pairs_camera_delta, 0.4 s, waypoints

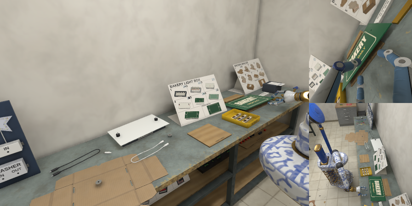R 874 -38 1262, -41 2 91, 25 96 10, 60, tips 0 -6 146, 47 27 147, -47 27 147. Base. Camera 594, -10 -93 -36

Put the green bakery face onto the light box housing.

position x=-57 y=+33 z=+16 rotation rx=+6.4 ry=-2.3 rz=+4.5 thumb thumb_x=+0 thumb_y=+0 thumb_z=+0 index index_x=+0 index_y=+0 index_z=+0 middle middle_x=+0 middle_y=+0 middle_z=+0 | base forward=+0 left=+0 turn_left=+0.0
